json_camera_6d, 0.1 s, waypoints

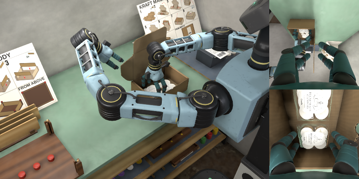R 92 -5 1402, 0 73 69, 63 53 -57, 90, tips 18 -53 131, 19 53 131, -19 53 131, -19 -53 131. L -80 -121 1249, 51 29 81, -63 -52 58, 21, tips 19 19 131, 19 -18 131, -19 -19 131, -19 19 131. Base. Camera 1808, 0 -73 -69
{"right": {"position": [0.092, -0.005, 1.402], "rotation": [0.777, -0.431, 0.458, 0.629, 0.533, -0.565], "gripper": 0.090, "thumb": [0.018, -0.053, 0.131], "index": [0.019, 0.053, 0.131], "middle": [-0.019, 0.053, 0.131], "ring": [-0.019, -0.053, 0.131]}, "left": {"position": [-0.080, -0.121, 1.249], "rotation": [-0.585, 0.807, 0.084, -0.631, -0.517, 0.578], "gripper": 0.021, "thumb": [0.019, 0.019, 0.131], "index": [0.019, -0.018, 0.131], "middle": [-0.019, -0.019, 0.131], "ring": [-0.019, 0.019, 0.131]}, "base": [0.000, 0.000, 0.000]}

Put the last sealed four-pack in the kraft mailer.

{"right": {"position": [0.107, -0.064, 1.361], "rotation": [0.783, -0.427, 0.453, 0.622, 0.536, -0.570], "gripper": 0.090, "thumb": [0.018, -0.054, 0.131], "index": [0.019, 0.053, 0.131], "middle": [-0.019, 0.052, 0.131], "ring": [-0.019, -0.052, 0.131]}, "left": {"position": [-0.080, -0.122, 1.248], "rotation": [-0.583, 0.809, 0.075, -0.638, -0.513, 0.574], "gripper": 0.022, "thumb": [0.019, 0.019, 0.131], "index": [0.019, -0.019, 0.131], "middle": [-0.019, -0.019, 0.131], "ring": [-0.019, 0.019, 0.131]}, "base": [0.000, 0.000, 0.000]}
